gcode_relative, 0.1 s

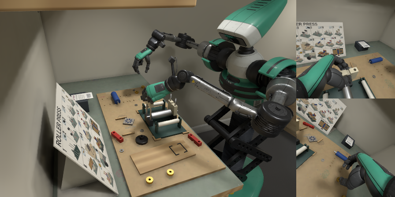R 524 -312 984, 0 1 -100, 100 -1 0, 32, tips 15 23 124, 23 70 125, 6 70 125, -10 40 66, -21 39 60. L 592 -21 967, 0 -63 -78, -100 0 0, 12, tips 18 -33 124, 24 -60 125, 6 -60 125, -10 -43 56, -22 -42 51. Base. Camera 898 768 1415, -31 -82 -47, -94 35 1

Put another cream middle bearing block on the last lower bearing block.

T2 G91 G1 X0.1 Y0.0 Z-10.2 A0.0 B0.0 C0.0 S0.5
T2 M100 (index) -0.1 -1.1 1.1
